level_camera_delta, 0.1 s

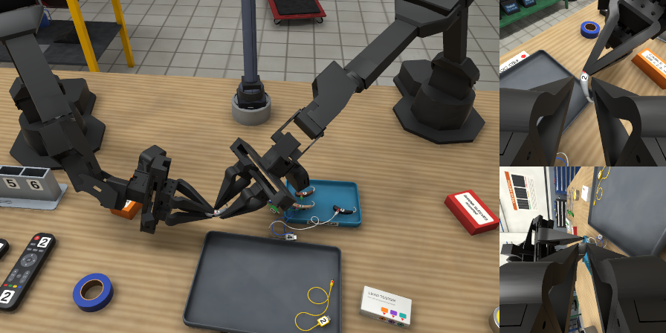R -77 530 427, 96 27 -12, -28 95 -11, 9. L -48 530 430, -70 61 -37, -50 -4 86, 20. Camera 633, -1 71 71, 100 1 0

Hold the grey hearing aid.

R500500500500500500491 L503498503500501499500
